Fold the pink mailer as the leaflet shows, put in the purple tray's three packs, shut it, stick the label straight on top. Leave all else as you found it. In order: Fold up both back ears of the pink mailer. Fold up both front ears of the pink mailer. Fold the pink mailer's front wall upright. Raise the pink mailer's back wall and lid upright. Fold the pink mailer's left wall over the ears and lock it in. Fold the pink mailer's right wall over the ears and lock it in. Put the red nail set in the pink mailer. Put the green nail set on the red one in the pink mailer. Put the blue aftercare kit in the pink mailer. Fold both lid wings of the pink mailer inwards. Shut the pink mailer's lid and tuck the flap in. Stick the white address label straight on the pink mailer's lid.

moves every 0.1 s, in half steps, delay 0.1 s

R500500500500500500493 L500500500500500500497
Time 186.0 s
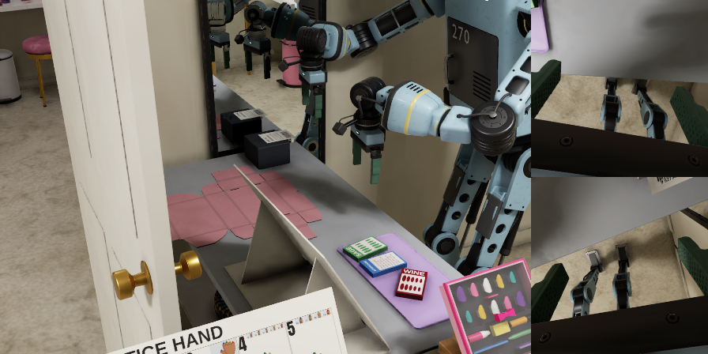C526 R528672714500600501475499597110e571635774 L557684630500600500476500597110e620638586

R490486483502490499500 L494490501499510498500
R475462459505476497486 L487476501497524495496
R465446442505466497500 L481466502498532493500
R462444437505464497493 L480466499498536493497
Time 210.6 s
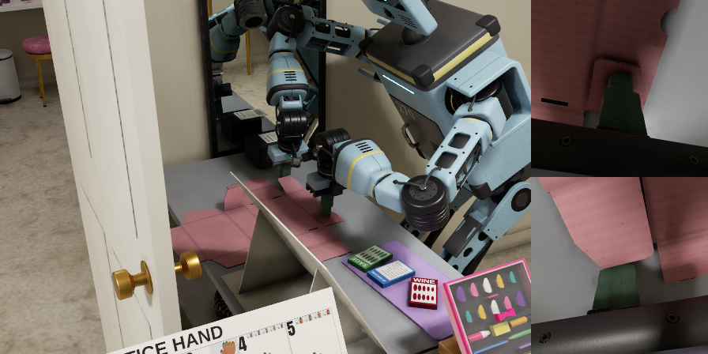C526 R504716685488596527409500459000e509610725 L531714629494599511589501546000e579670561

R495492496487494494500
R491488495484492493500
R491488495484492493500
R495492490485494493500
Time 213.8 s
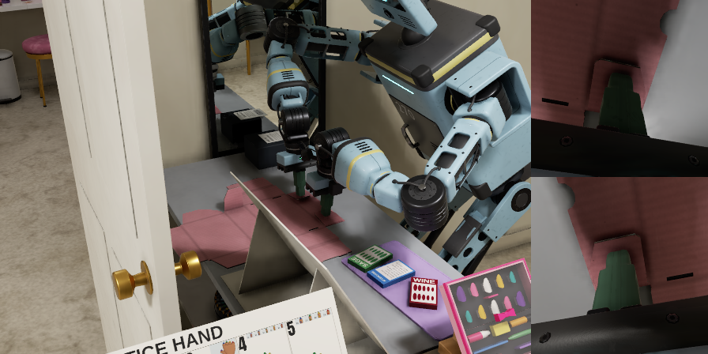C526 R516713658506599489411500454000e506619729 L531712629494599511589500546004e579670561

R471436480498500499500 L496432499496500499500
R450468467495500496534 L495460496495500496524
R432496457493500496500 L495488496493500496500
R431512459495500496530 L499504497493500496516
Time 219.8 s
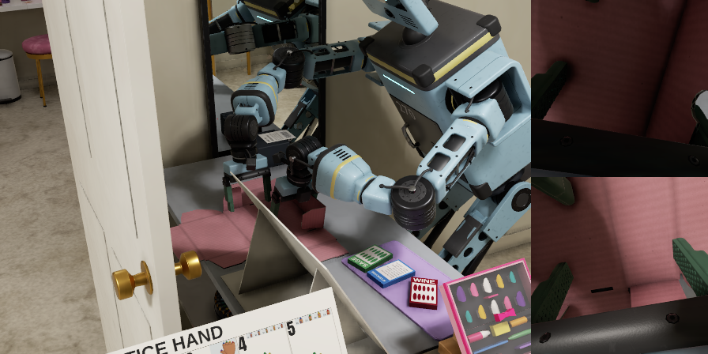C526 R478711638506599489411500454100e509637710 L508715632485595526589502546099e574674568

R443502547518500510491
R468506555514500509480
R500506538507500504500
R519496519
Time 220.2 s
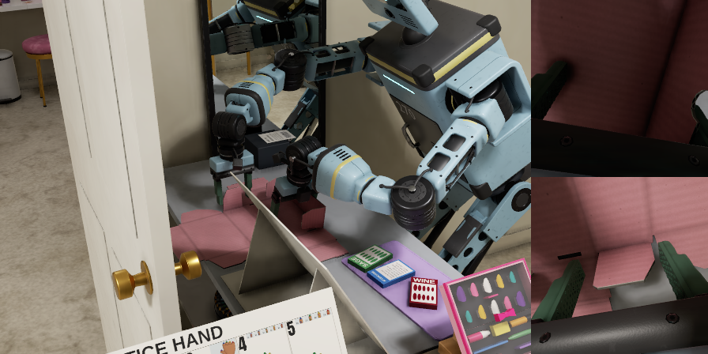C526 R469710646500600500411500454074e510638708 L508715632485595526589502546099e574674568

R520484511
R526478511
R531476514
R537480516
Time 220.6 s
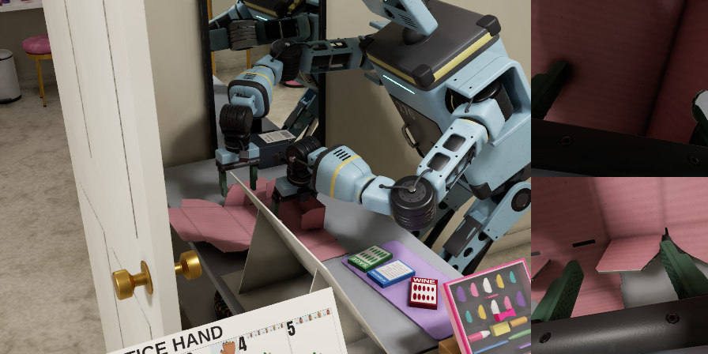C526 R473705649498600499411497455077e507632715 L508715632485595526589502546099e574674568

R540486519504500495500
R544492521
R544500521
R540508519
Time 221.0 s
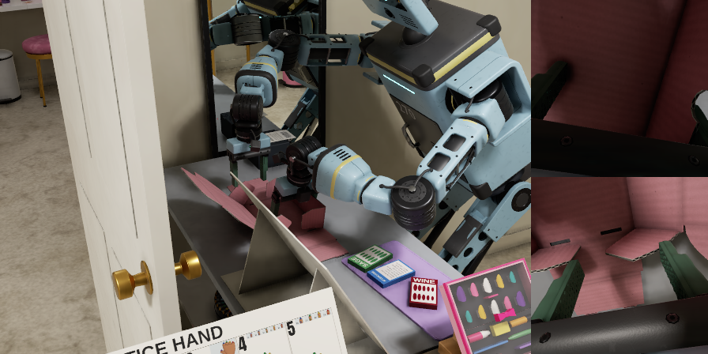C526 R481700653498600499411498455076e506627722 L508715632484595526589502546099e574674568

R536514518
R532518517
R527520515
R520522511501500496493
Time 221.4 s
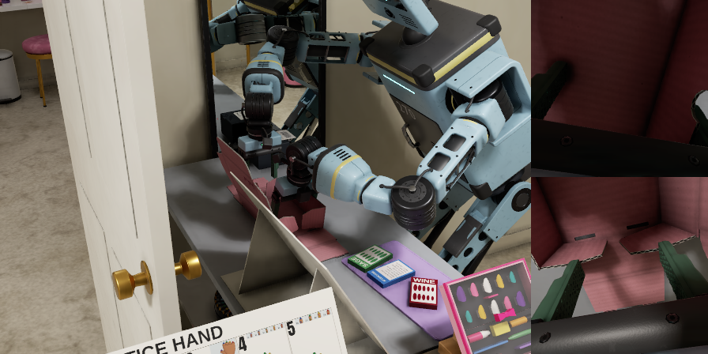C526 R488701656498600499411498455075e505625728 L508715632484595526589502546099e574674568

R511524506
R505526504
hold
hold
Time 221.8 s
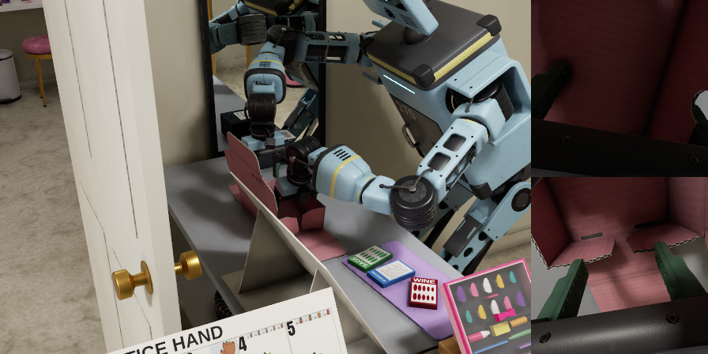C526 R490702657499600499411499455067e505625730 L508715632484595526589502546099e574674568

hold
hold
R504528501503500499495
hold
R502528501503500499496
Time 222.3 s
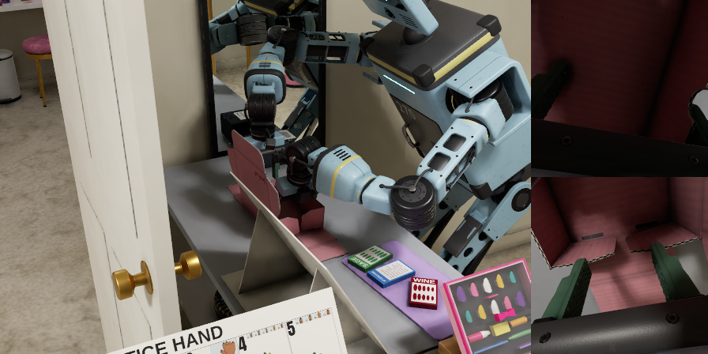C526 R490702657499600499411499455061e505625730 L508715632484595526589502546098e574674568

R502532501
R500530500
hold
hold
L505520497
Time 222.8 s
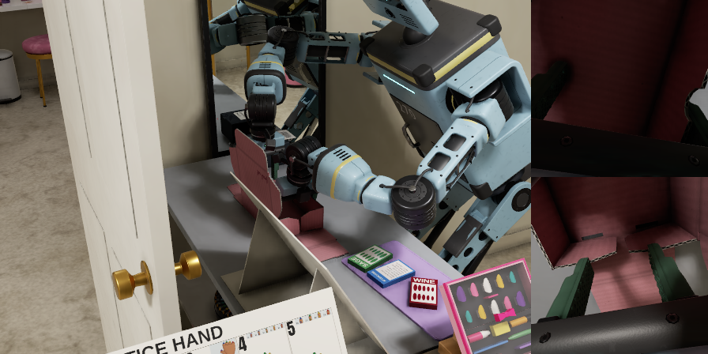C526 R490702657499600500411499455055e505626729 L508715632484595526589502546099e574674568

L509504497504504489500
L521474494502504488500
L532436493501502492500
L529410488497500497500
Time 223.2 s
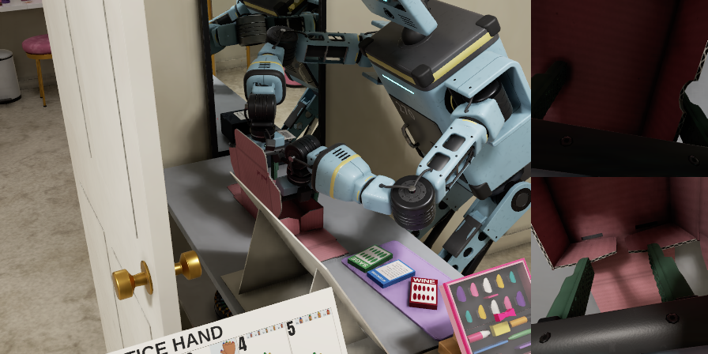C526 R490702657499600499411499455055e505626729 L510713631488596527590499544100e574673567

L519408479490498497500
L511430468490490497488
L508464456494478494500
L510492449497470491481
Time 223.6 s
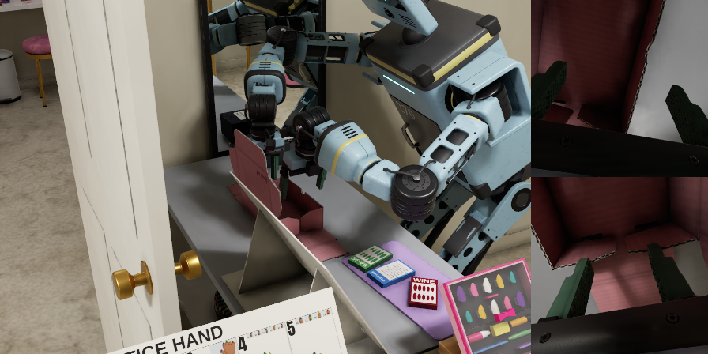C526 R490702657498600499411498455055e505626729 L515694626488597521587500549089e574664562

L511500447497466489500
L510500449497464491489
L510498449497466491500
L511500447497466491489
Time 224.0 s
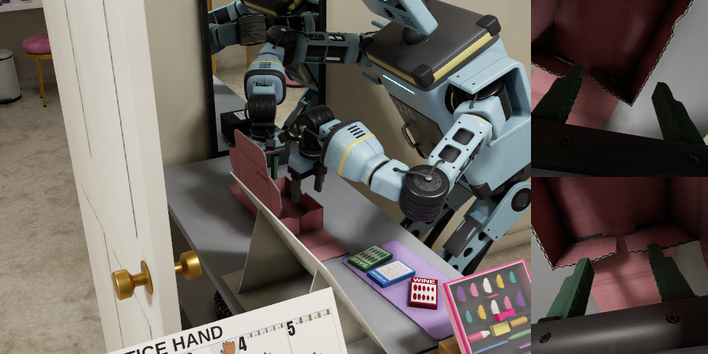C526 R490702657498600499411498455055e505625729 L518693616490598516574496567065e578663558

L510500449497466491500
L510500449497466491489
L511498447497466491500
L510502451494466492492
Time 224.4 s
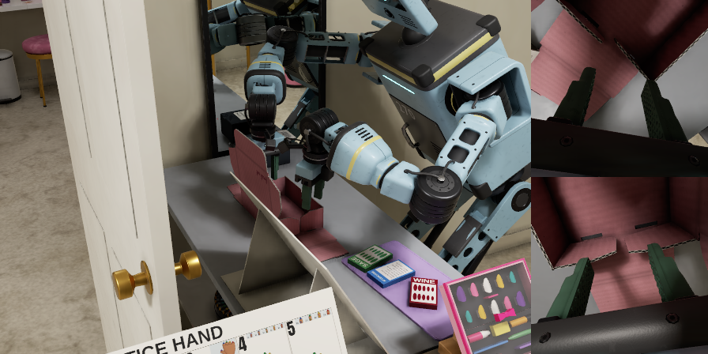C526 R490702657498600499411498455055e505625729 L521692605493599512554494584042e583662554

L506510456492466493500
L503516457489466494493
L503520459487466494500
L502520461487466496492
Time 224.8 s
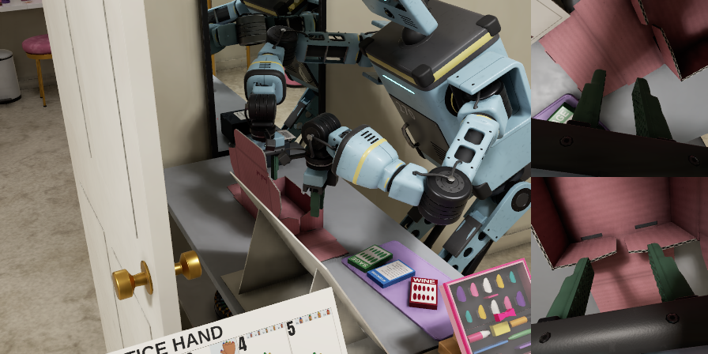C526 R490702657498600499411498455055e505625729 L523693595496600505531496595027e586661552

L502520461489468496500
L502520461489468494493
L503520459487466494500
L502520461487466496495
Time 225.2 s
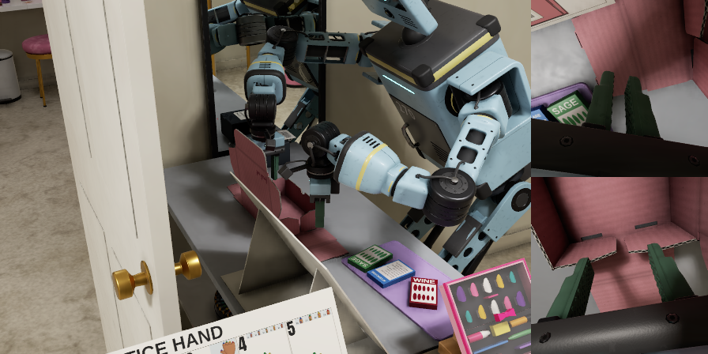C526 R490702657498600499411498455055e505626729 L524697587499600496506505600012e588662551

L502520461489468496500
L504522461489468496495
L506526462489466496500
L510538463492466499500
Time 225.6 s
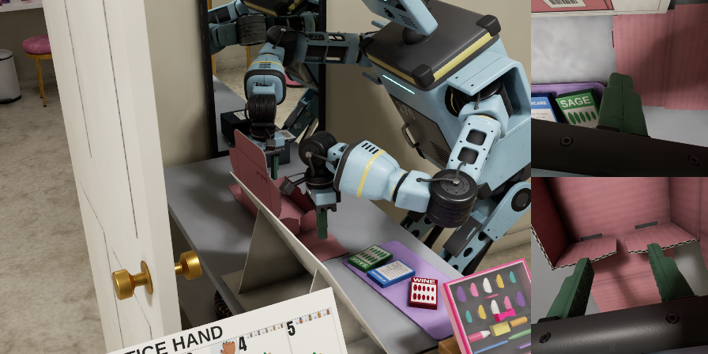C526 R490702657498600499411498455055e505625729 L525701578505599487481514597000e589662551

L512554464495466503500
L509556471497474503500
L504544489499488502500
L499532497
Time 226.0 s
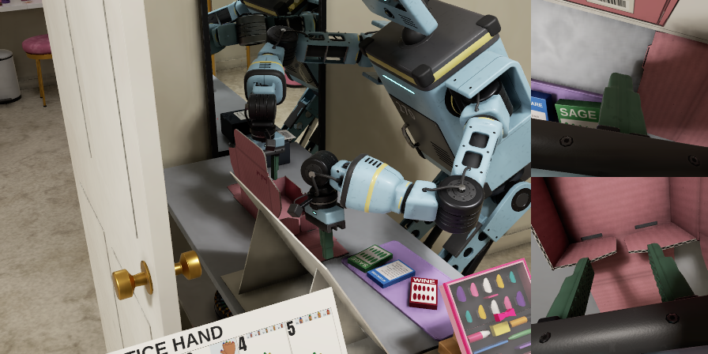C526 R490702657498600499411498455055e505626729 L528711571507598484458518589000e594666550

L496524499
L498516499
L497508501
hold
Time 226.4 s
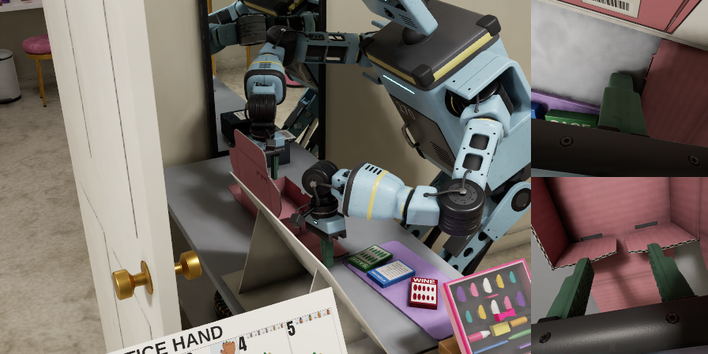C526 R490702657498600499411498455055e505626729 L528716571507598484457517589000e595668550

hold
L493508508
L484506524
L479502531
L485496520
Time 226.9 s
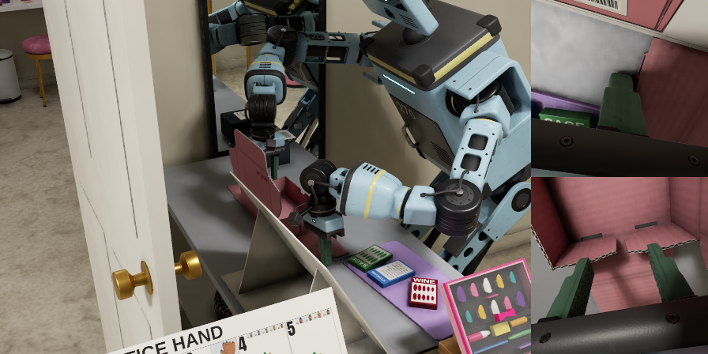C526 R490702657498600499411498455055e505626729 L526716574507598484457518589000e593668551

L493486508
L492476510
L489470515504500501500
L487466521507502504500
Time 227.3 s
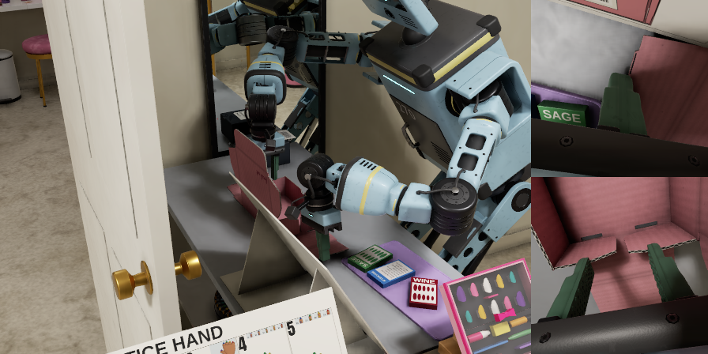C526 R490702657498600500411498455055e505625729 L526711575508598484457518588000e590667552

L483466526511502506500
L482470530511500506500
L480476536511500506500
L479482537513502506500
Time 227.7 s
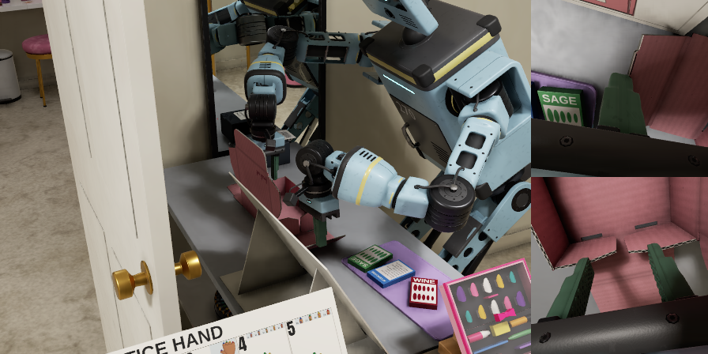C526 R490702657498600499411498455055e505626729 L524705579505599488456513589000e589666552

L481494534513502506500
L482508528511500504500
L487518521510500503500
L491522516509500505500
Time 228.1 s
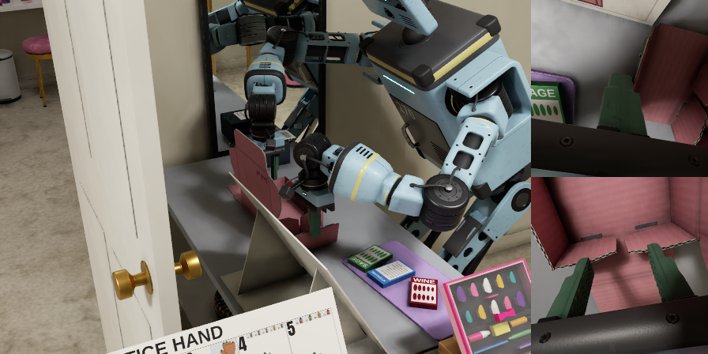C526 R490702657498600499411498455055e505626729 L520703585502600496456504590000e586667554

L493520508507500504500
hold
L497504501
L497502501
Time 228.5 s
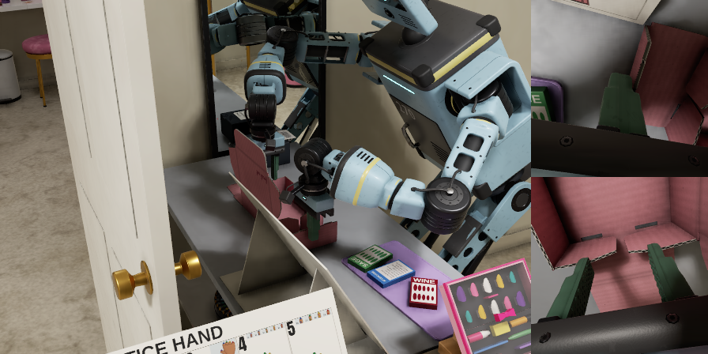C526 R490702657498600499411498455055e505626729 L520706586499600500456500590000e588669554

hold
hold
L496502501501502498518
L496492501
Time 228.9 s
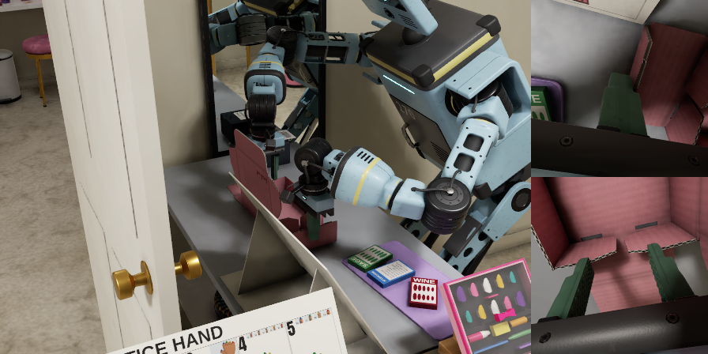C526 R490702657498600499411498455055e505626729 L520706587500600500456500590000e588669554

L494480500500500500534
L492470504
L491468510502500501527
L491472516507500504500
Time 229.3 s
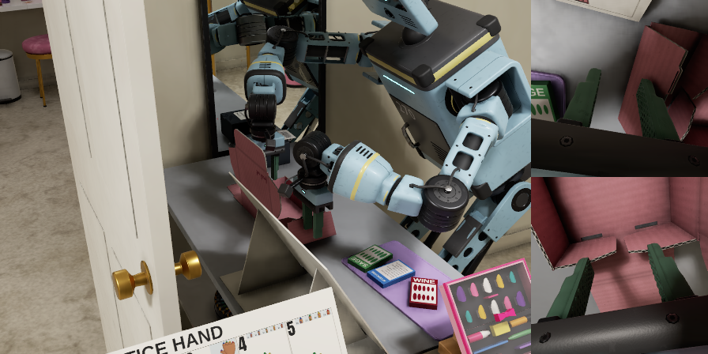C526 R490702657498600499411498455055e505626729 L519701587500600500457500590044e586667554

L491478520516500507519
L489490526526500511500
L487500534531500514500
L485508539532500517500
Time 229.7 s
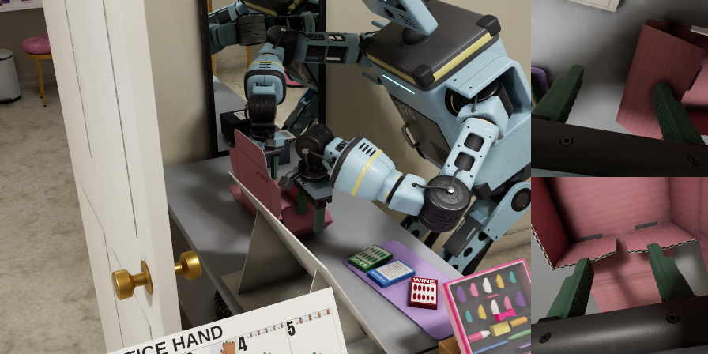C526 R490702657498600499411498455055e505626729 L518697592493599514457485589070e587667554

L482512543532500517486
L477510545527498519500
L472506548522496524475
L469506538510492526500
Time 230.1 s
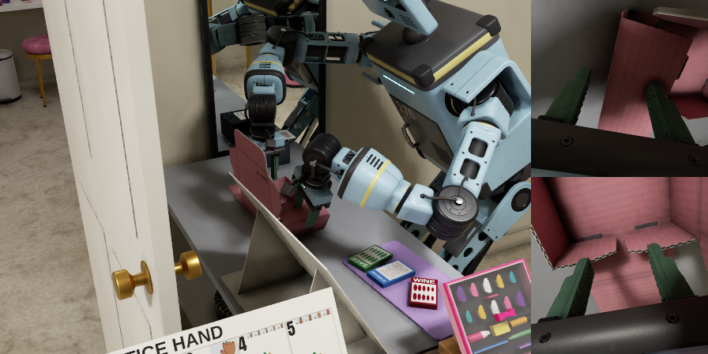C526 R490702657498600499411498455055e505626729 L513698603476590536461457582044e592675555

L469508524498488527500
L475508513489488520500
L482510505484492512495
L485510499479494506500
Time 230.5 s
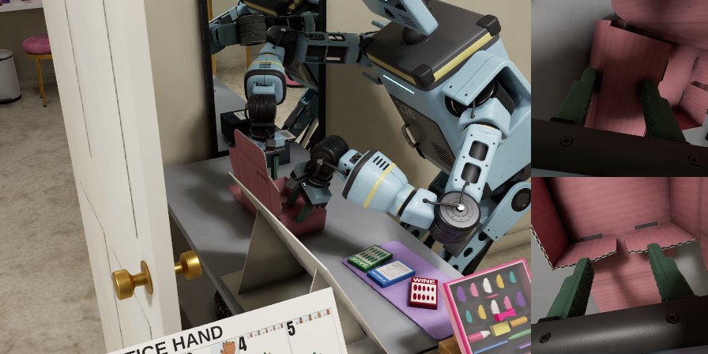C526 R490702657498600499411498455055e505626729 L509699607462587530462455581041e594678556

L488512498478494503496
L484516497475492505500
L483520494468492507500
L482520490466494508500
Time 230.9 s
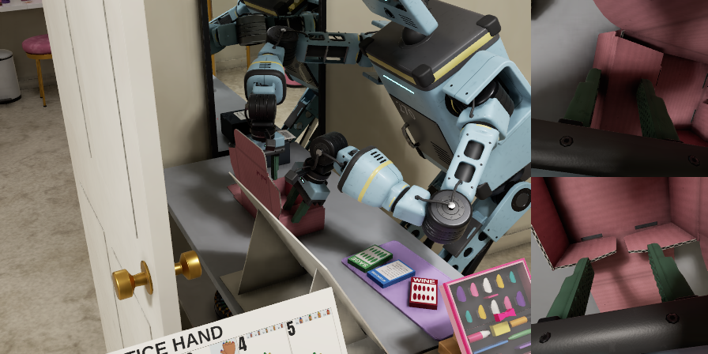C526 R490702657498600499411498455055e505626729 L506701607457589513459468586037e590678558

L482520490466494508495
L484516493464494507500
L485516495464496507494
L487518494469498511500
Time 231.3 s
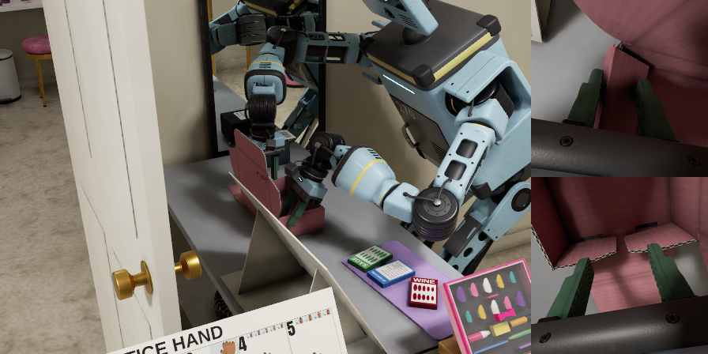C526 R490702657498600499411498455055e505626729 L503704605452587487457489590028e585678562

L491518495475500513495
L496518492483500513500
L498520493490500511492
L499522491496500507500
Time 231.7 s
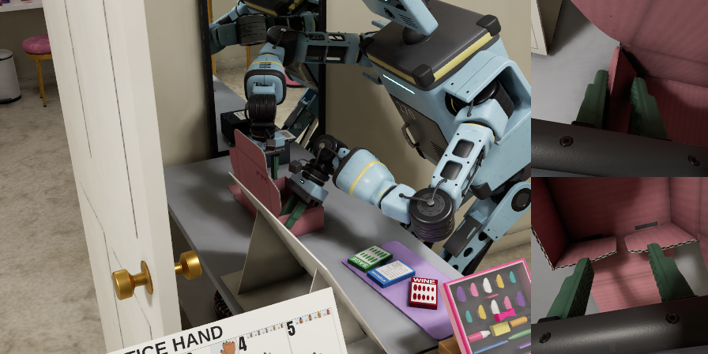C526 R490702657498600499411498455055e505626729 L503706604442577473457500590021e585680563

L499524491499500502490
L499526491501500498490
L499524491501500496492
L498522493501500496493
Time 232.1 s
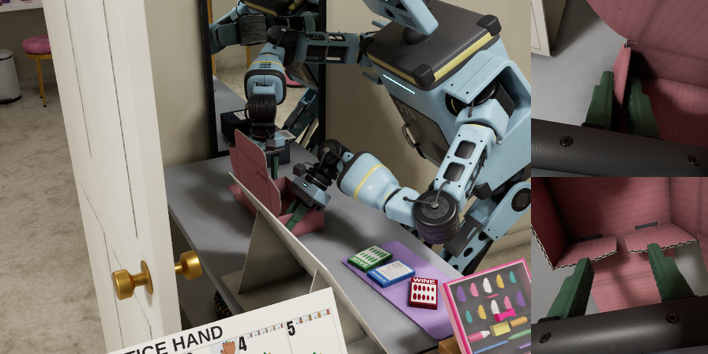C526 R490702657498600499411498455055e505626729 L503708603441575472457499590012e586681563

L497520495499500496494
L497520497499500496495
L497520497501500496495
hold
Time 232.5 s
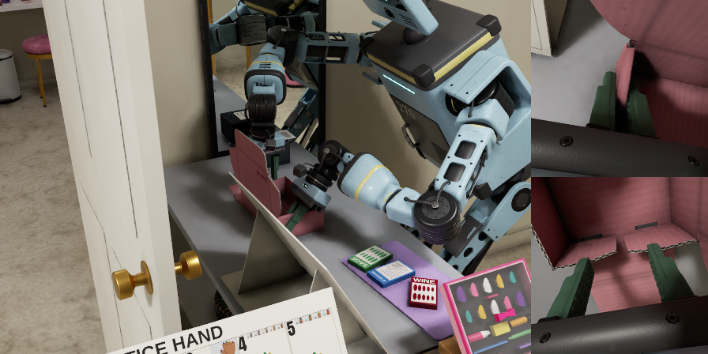C526 R490702657498600499411498455055e505626729 L503708603441575472457499590009e587681562

hold
L497520497499500496506
L495522496497500501500
L495528496496500505500
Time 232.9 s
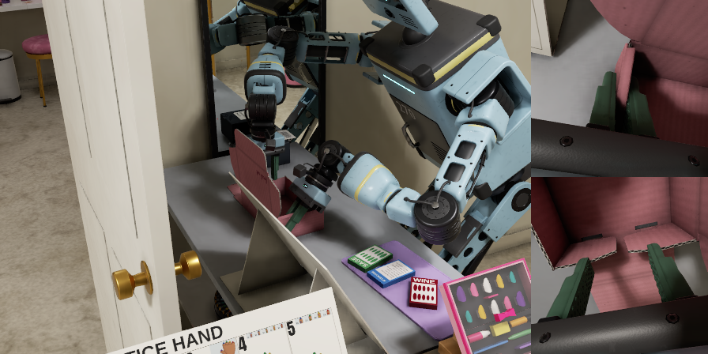C526 R490702657498600499411498455055e505626729 L503709603440574471457500590009e587681563

L495530496499500504506
L497534497500500500500
L497536497
L497540497
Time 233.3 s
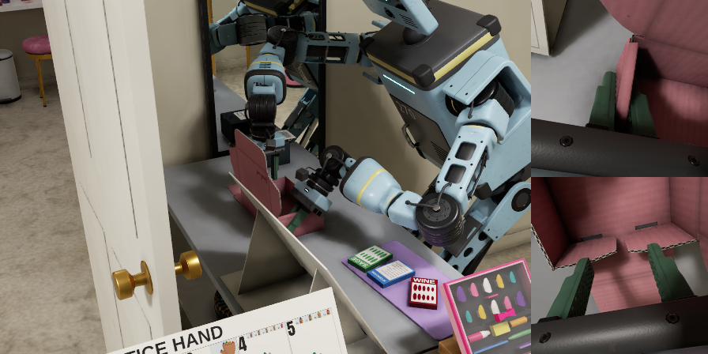C526 R490702657498600499411498455055e505626729 L503711603438573470456500590009e588682563

L497538497
hold
hold
hold
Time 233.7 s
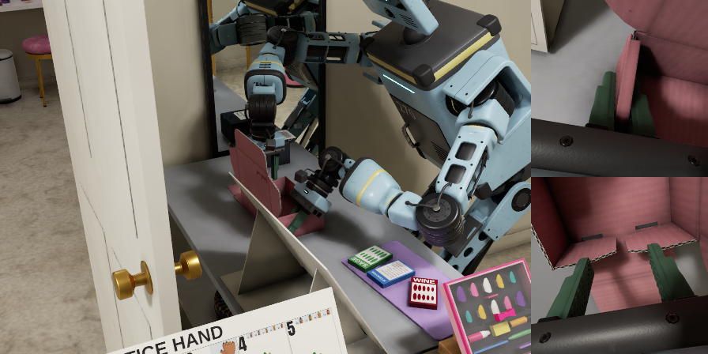C526 R490702657499600499411498455055e505626729 L503712603439574471456500590010e588683563

Re502490486
Re509464478 Le508510501
R502530501e514454471
R502530501503498497500e517454466
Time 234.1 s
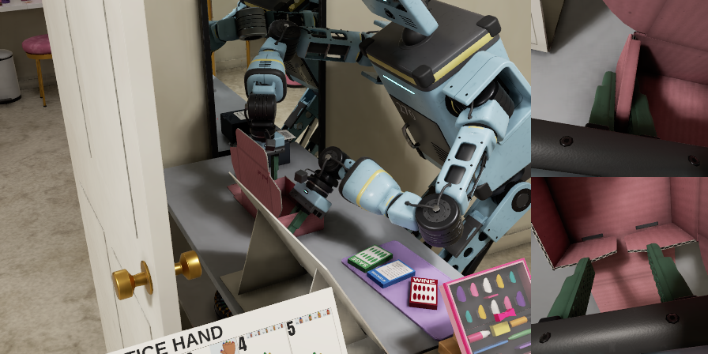C526 R490702657499600499411499455054e506618726 L503712603439574471456500590009e588683563

Re519460462
R502530501503498499500e520464458
Re522466459
Re524470459
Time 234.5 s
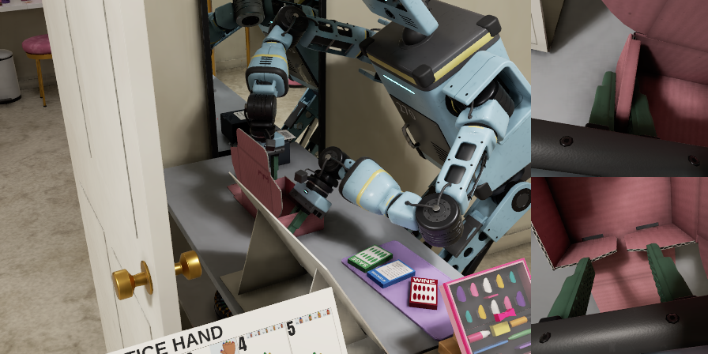C526 R490702657499600499411499455053e510610721 L503712603439574471456500590009e588683563

R504530501e526474454
Re527478450
Re522486459
hold
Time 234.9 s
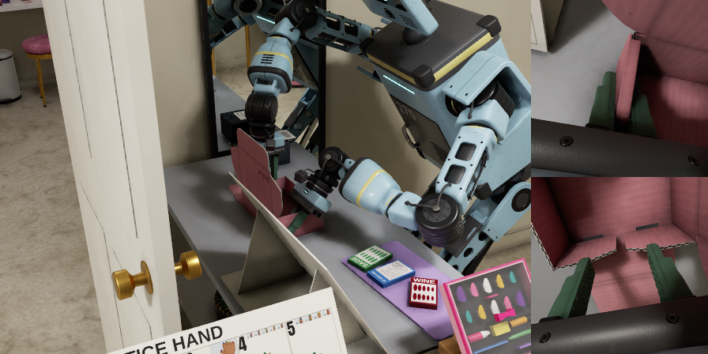C526 R490702657499600499411499455053e516602713 L503712603439574471456500590009e588683563

hold
L497530497499500502510
L497530497499500502508
hold
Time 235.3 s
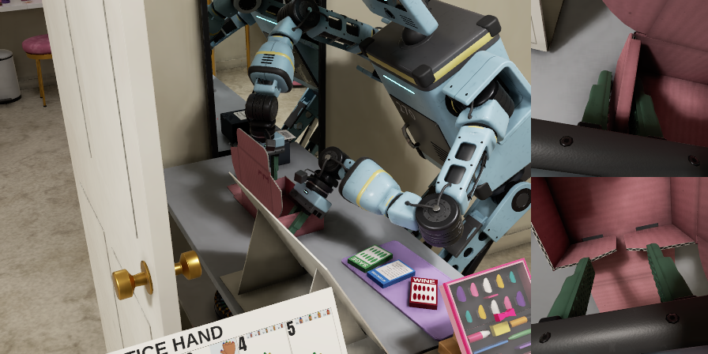C526 R490702657499600499411499455053e517600711 L503712603439574471456499590019e588683563

R503514499503502499500 L495518496
R499488496503504499500 L495502496
R494478500502514501497 L496496492498502499500
R488480511501526503490 L502500486504500489500
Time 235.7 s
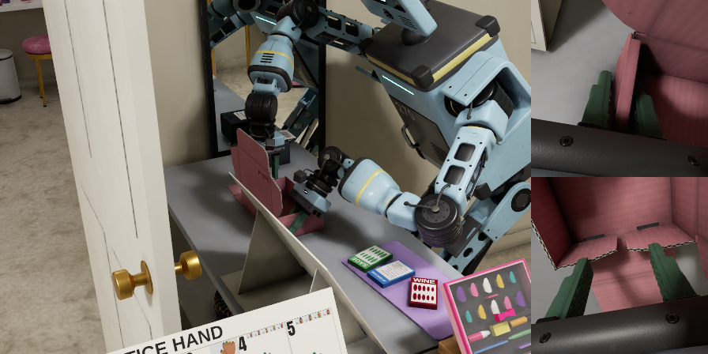C526 R489700657499600500409500459057e518599712 L503711603440575472457500590017e588682563

R489490522503534503500 L509506484509500480500
R488494525503538503496 L511506485511500478500
R488496525503538503500 L511506485512500477500
R488496525503536503495 L511506487512500475500
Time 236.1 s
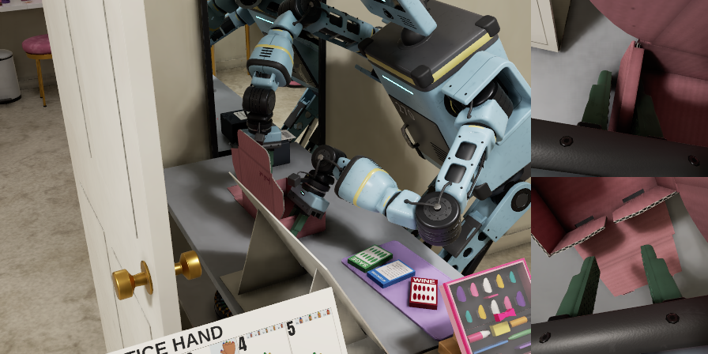C526 R487698662498600503402498482043e519596713 L505712600451584477457500590017e588681562

R488496523503536503500 L513506487512500475500
R488496525505536504495 L513506487510500476500
R487496527505536504500 L513504487510500476500
R488496525503538503495 L513504487512500477500
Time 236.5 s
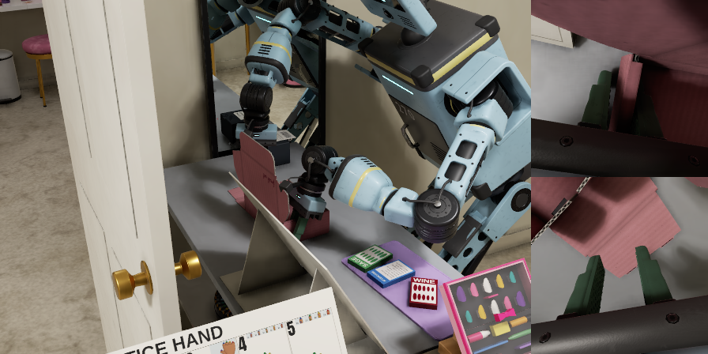C526 R484697667496600507401496509033e519595715 L507713597468594485457500590017e586679561

R488498523503538505500 L513506485512500475500
R491502522503536505493 L511504485512500475496
R492506518503536505500 L509504490508500482500
R494512513503536505493 L503502497502500492494
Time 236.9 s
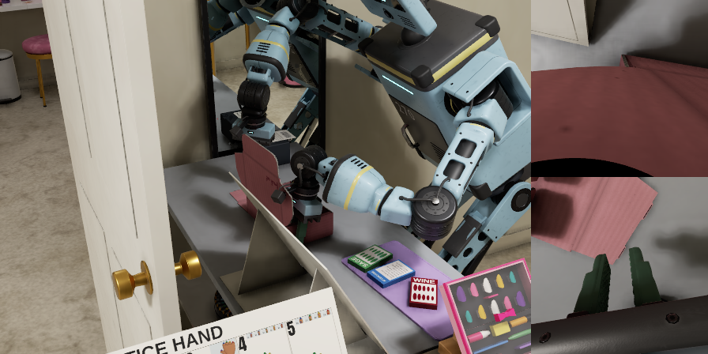C526 R482696672495599510407492536021e518595718 L510714594485599494457499590013e584677561

R495516509502536507500
R495518509500536506495 L500502500
R495516509500536506500 L500502500500500500497
R495516509502536507492 L500502500500500500497
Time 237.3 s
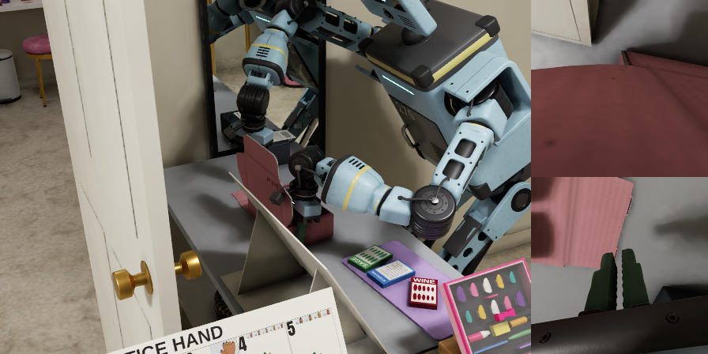C526 R481700674493599512421487560007e516597719 L510714594487599494457500590010e583676561

R495516509502536507500 L502502501500500500497
R497518510501538504500 L502502501500500500495
R498512508501528504500 L500502500
R499506504
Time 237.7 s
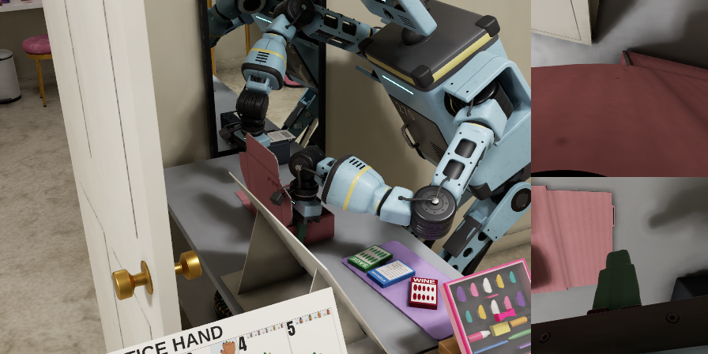C526 R480703676493599515441483579000e515599718 L510714594487599494457500590009e584677561

hold
hold
R499504502500502500500
R498520512499512502500
R497536522499520504500
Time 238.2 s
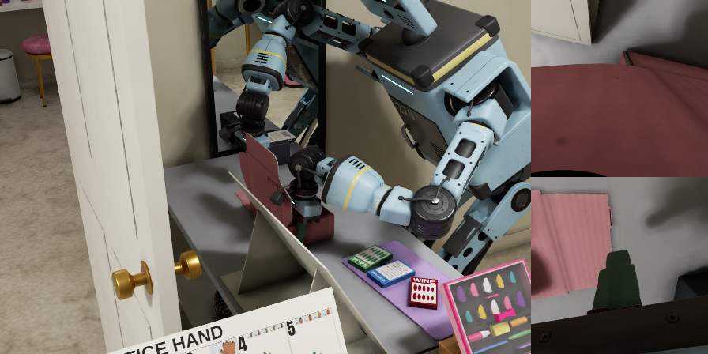C526 R480704677492598516443483580000e515600718 L510714594487599494457500590009e583677561

R496544526497524503500
R496542524497522503500
R498536514499514502500
R499530504
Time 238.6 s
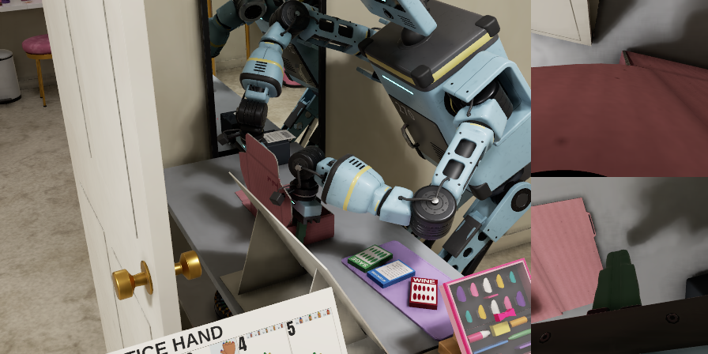C526 R479712682492598516457483589000e511605722 L510714594487599494457500590009e583677561

R498524499
R500518500
R500510500
hold
